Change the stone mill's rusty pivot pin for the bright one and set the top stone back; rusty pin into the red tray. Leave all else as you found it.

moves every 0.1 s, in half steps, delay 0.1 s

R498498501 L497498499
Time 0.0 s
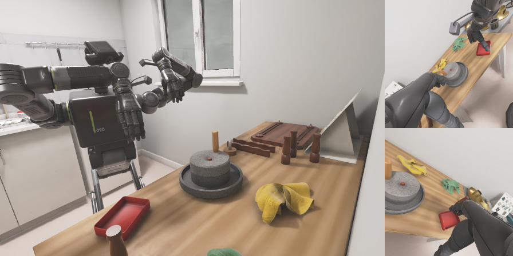C517 R452551414500600500547500412096t515488623i521606624m504606625r487607622l472604602e372504394 L476533479499600500453500588096t515512623i521394624m504394625r487393622l472396602e504515562

B505499501
B516498502
B531496504
B544494506
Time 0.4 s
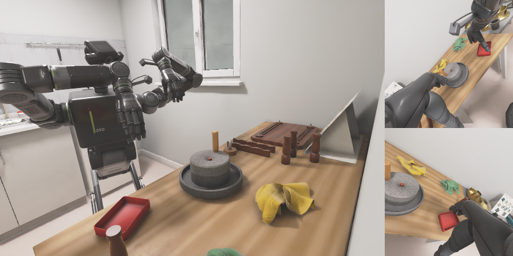C517 R453550412500600499547499412096t515488623i521606624m504606625r487607622l472604602e374504392 L477532477500600499453501588096t515512623i521394624m504394625r487393622l472396602e505515560

B550492507
B551492507
L495496504 B546494507
B535496505
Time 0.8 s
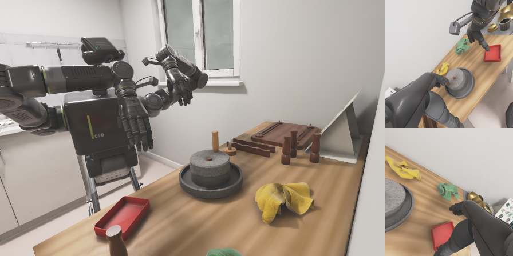C517 R463551390500600500549501413096t515488623i521606624m504606625r487607622l472604602e383504371 L486533455499600500451499587096t515512623i521394624m504394625r487393622l472396602e511514542

R497496508 B520497503
hold
hold
hold
